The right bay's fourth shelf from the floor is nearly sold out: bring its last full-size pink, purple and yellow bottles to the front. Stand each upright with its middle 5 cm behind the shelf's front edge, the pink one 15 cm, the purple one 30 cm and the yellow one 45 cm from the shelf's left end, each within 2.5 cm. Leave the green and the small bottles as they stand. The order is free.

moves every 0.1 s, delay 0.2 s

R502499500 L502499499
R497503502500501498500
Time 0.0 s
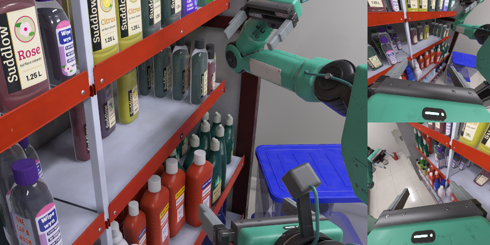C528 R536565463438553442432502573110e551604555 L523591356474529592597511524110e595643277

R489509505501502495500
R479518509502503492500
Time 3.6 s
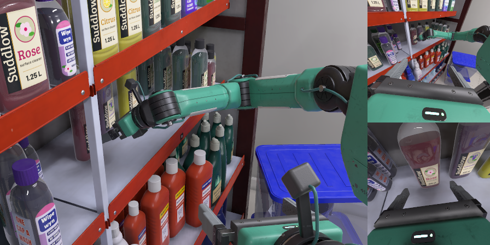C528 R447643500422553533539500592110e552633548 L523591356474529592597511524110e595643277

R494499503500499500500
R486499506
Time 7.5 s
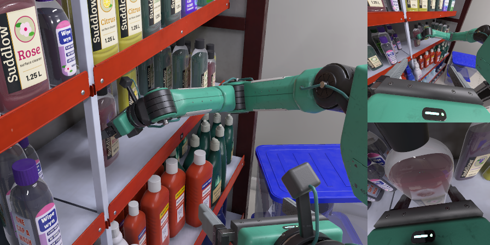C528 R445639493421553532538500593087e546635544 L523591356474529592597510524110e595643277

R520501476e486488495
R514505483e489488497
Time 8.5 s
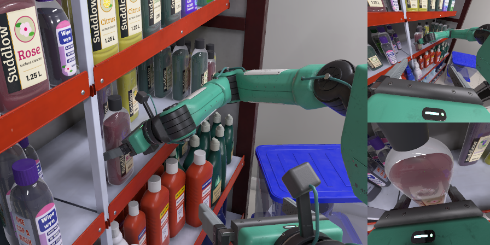C528 R455643479422553533539500592087e540625543 L523591356474529592597511524110e595642277

hold
hold
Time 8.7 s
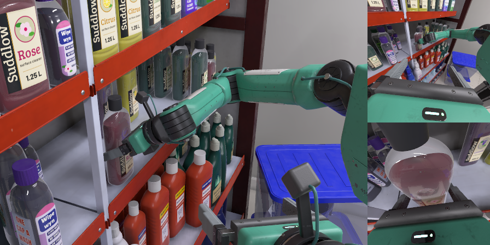C528 R455643479422553533539500592103e540625543 L523591356474529592597511524110e595642277

R503499499
R511497496500500498500
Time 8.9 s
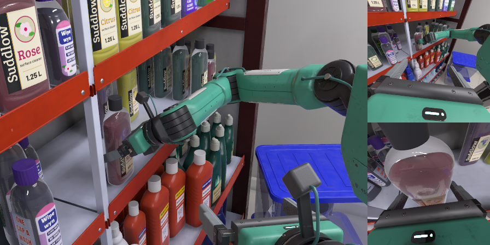C528 R455643479422553533539500592110e540625543 L523591356474529592597511524110e595642277

R521496491499500496500
R531495487498500495500
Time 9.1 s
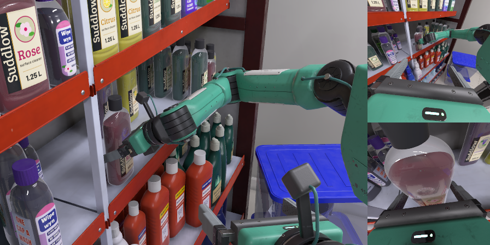C528 R456643479422553533539500592110e540625543 L523591356474529592597510524110e595642277

R536495485497501495500
R530496487498501495500
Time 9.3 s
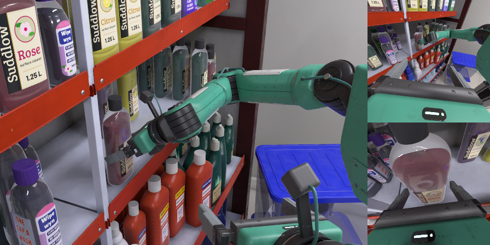C528 R461642476424556532539500592110e540625543 L523591356474529592597510524110e595642277

R521497491499500496500
R511498495
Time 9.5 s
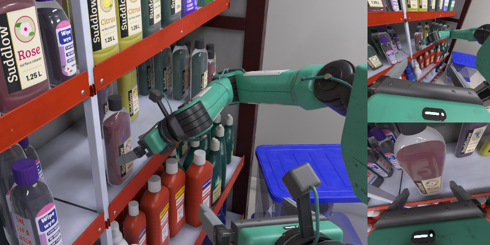C528 R468642473426559532540500592110e539626543 L523591356474529592597511524110e595642277

hold
hold
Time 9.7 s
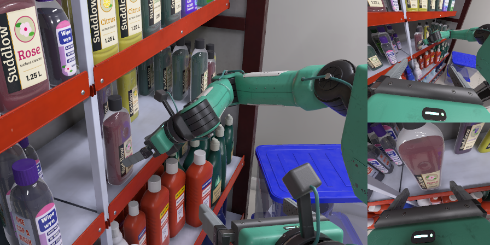C528 R472641472427561531539500592110e538627541 L523591356474529592597511524110e595642277

hold
R505498509
R508499519500499501500
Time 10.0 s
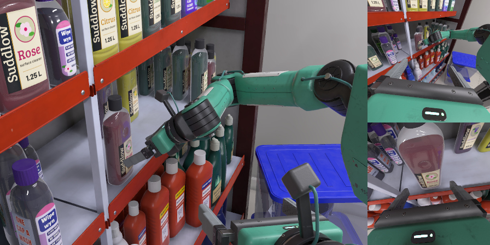C528 R472641472428561531539500592110e538627541 L523591356474529592597511524110e595642277

R512499533
R515499542500498501500
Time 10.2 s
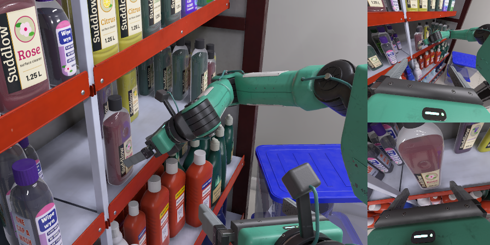C528 R472641473428561531539500592110e539626542 L523591356474529592597510524110e595642277

R518499546500497500500
R518499546500497500500e545401522
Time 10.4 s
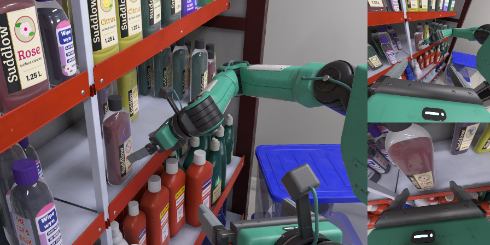C528 R474641479427561531539500592110e545618550 L523591356474529592597510524110e595642277

R515499547500498500500e545411510
R510499550500498501500
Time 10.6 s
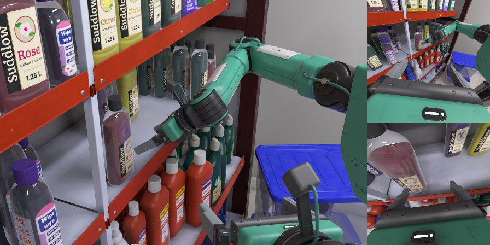C528 R478642489426560529537500593110e555598558 L523591356474529592597511524110e595643277

R502500551501497501500
R493500551501497501500
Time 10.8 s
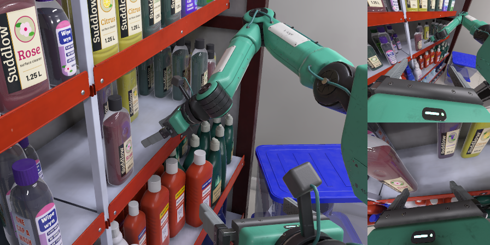C528 R481642499425560528535500594110e565579560 L524591356474529592597511524110e595643277

R482500546501498502500
R471501542501499503500
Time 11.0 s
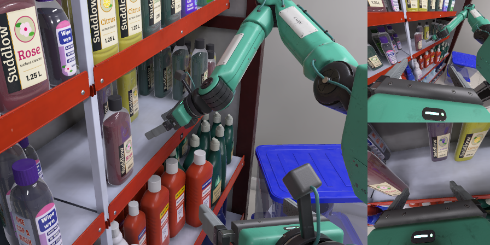C528 R481642510424559527534500594110e573565559 L523591356474529592597511524110e595642277

R463501533501500503500
R460500526501500503500
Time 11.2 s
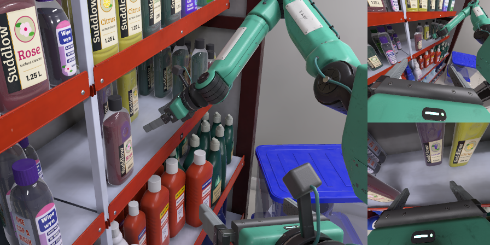C528 R478642520423558526532500595110e578560559 L524591356474529592597511524110e595642277

R464500518501500503500e482517501
R470499512
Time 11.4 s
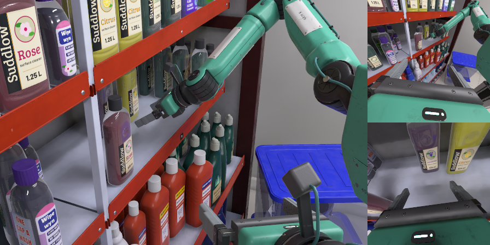C528 R470642528421556526532500595110e577562559 L523591356474529592597511524110e595642277

R479499506501500502500
R486498504
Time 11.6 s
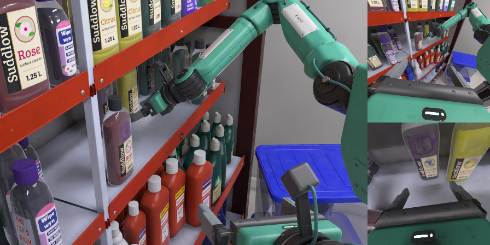C528 R461643532420554526532500595110e573565559 L523591356474529592597510524110e595642277

R494499502
hold
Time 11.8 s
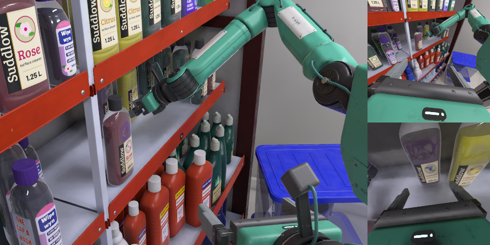C528 R456643534420554527532500595110e571568560 L523591356474529592597511524110e595642277

hold
hold
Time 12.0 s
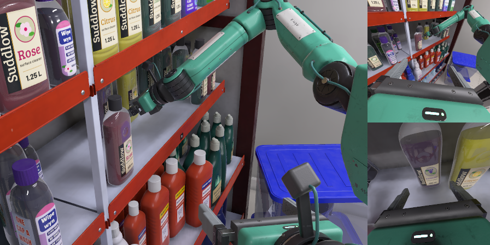C528 R454643534420553527532500595110e570569560 L523591356474529592597511524110e595642277

hold
R492498503500500500494
R481498507
R474499510
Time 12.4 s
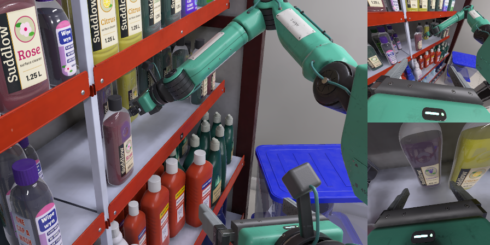C528 R454643534420553527532500595110e570569560 L523591356474529592597511524110e595643277

R472500511
R472499511
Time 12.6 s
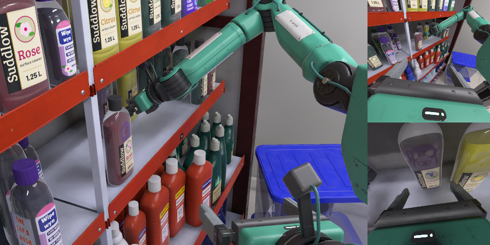C528 R450642536420553527532500595110e568572560 L524591356474529592597511524110e595642277

R476498509
R483498506
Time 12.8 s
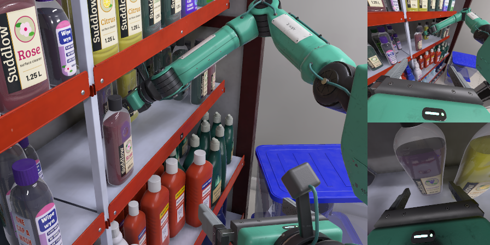C528 R444643538420553527532500595104e565576560 L523591356474529592597510524110e595642277

R489498503
R495498501
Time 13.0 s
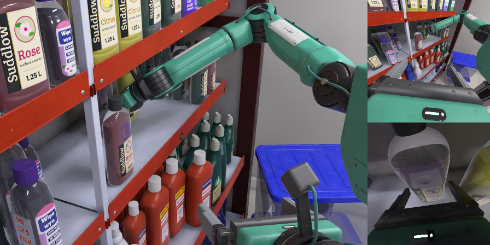C528 R438643540420553527532500595104e563581560 L523591356474529592597511524110e595642277

hold
hold
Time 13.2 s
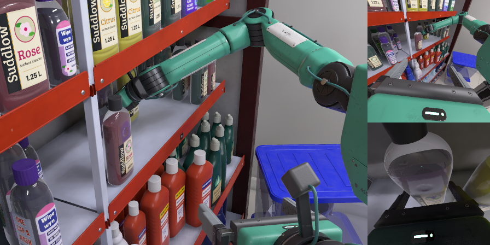C528 R435643541420553527532500595104e561583560 L523591356474529592597511524110e595642277

R502498500500501500479
hold
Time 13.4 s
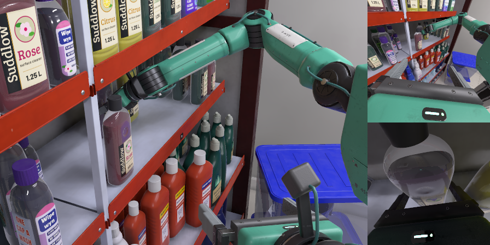C528 R434643541420553527532500595104e561584560 L523591356474529592597511524110e595643277

hold
hold
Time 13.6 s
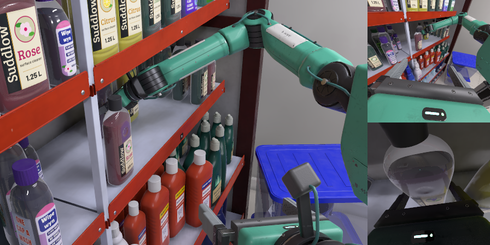C528 R435643542420553527532500595094e561584560 L523591356474529592597511524110e595643277

R502498499
R502495499500500501494
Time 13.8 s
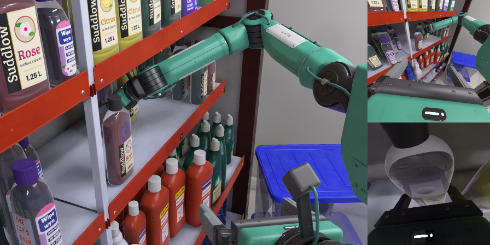C528 R435643541420553527532500595087e561584560 L523591356474529592597511524110e595643277

R501491499
R501488499
R502487499
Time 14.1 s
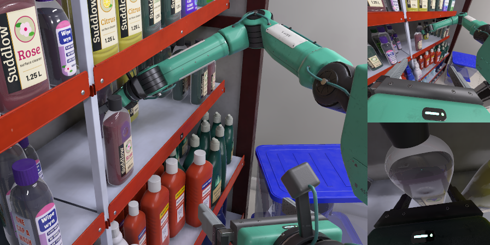C528 R435643541420553527532500595087e561584560 L523591356474529592597510524110e595643277

hold
R503493499
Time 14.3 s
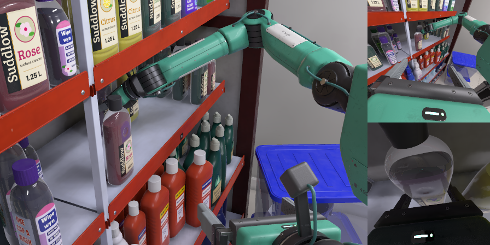C528 R434641542420553527533500595087e561584560 L523591356474530592597510524110e595643277

R503495499
hold
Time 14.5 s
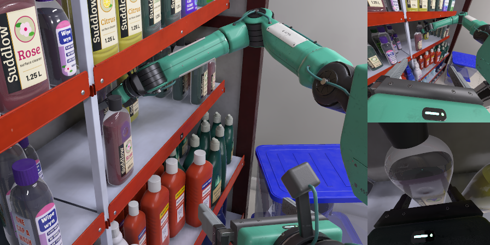C528 R434640541420553527532500595087e562583560 L523591356474529592597511524110e595643277

hold
hold
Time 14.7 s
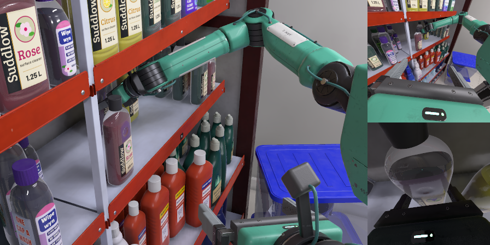C528 R435640541420553527532500595087e562583560 L523591356474529592597510524110e595643277

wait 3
R511496495
R521496491
R529495486
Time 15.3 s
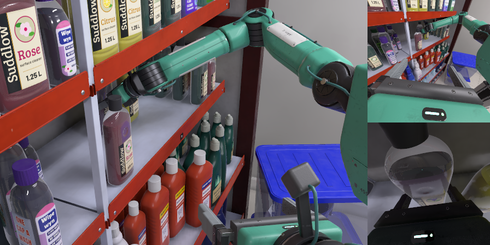C528 R435640541420553527532500595087e562583560 L523591356474529592597510524110e595643277

R533496482
R534496479500501500500
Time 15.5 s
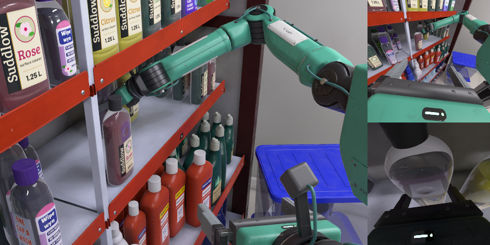C528 R438640540420553527532500595087e563579560 L523591356474530592597510524110e595643277

R533497477500502500500
R531497475500503500500
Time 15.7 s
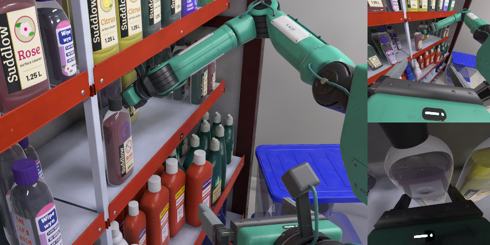C528 R444639536420553527533500595087e566575560 L523591356474529592597511524110e595643277

R530498474
R529497473500502500500
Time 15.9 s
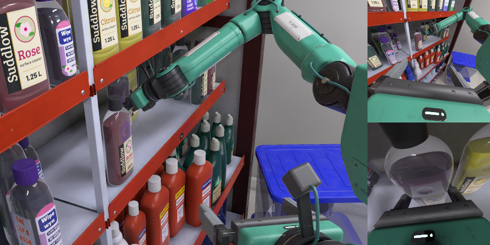C528 R451639532420553528534500594087e568572560 L523591356474529592597511524110e595643277

R530497473500503501500
R529497474e497501499
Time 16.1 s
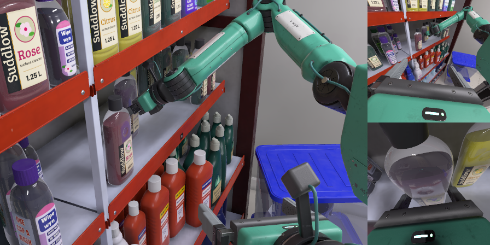C528 R457639527421553530536500593087e569571560 L523591356474529592597510524110e595643277

R527498477501502500500
R521502482
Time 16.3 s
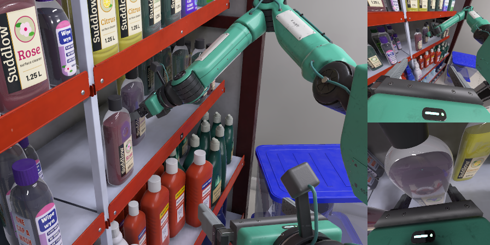C528 R463639521421553531537501593087e570571560 L523591356474529592597510524110e595643277

R513505488500501500500
R507507494
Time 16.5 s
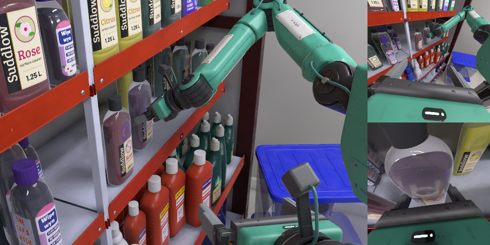C528 R468639516422553533539500592087e569571560 L523591356474529592597511524110e595643277

R504506498
R503502499
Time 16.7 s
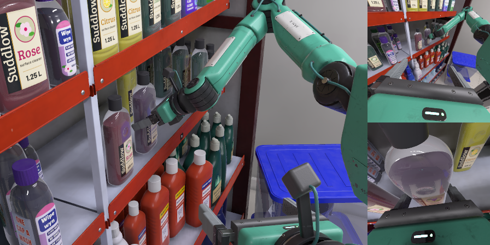C528 R471641514422553533539500592087e568572560 L523591356474529592597511524110e595643277

hold
hold
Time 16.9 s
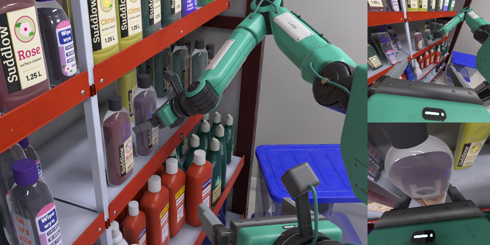C528 R471643513422553533539500592087e568573560 L523591356474529592597510524110e595643277

hold
R501499499500500500523
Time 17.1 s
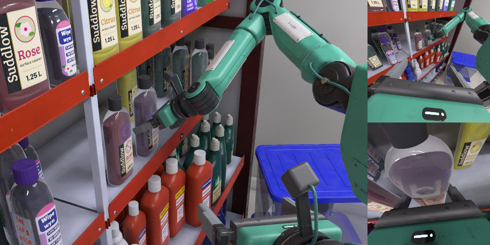C528 R471643513422553533539500592087e567573560 L523591356474529592597511524110e595643277

R503500499
R512500495499500499500
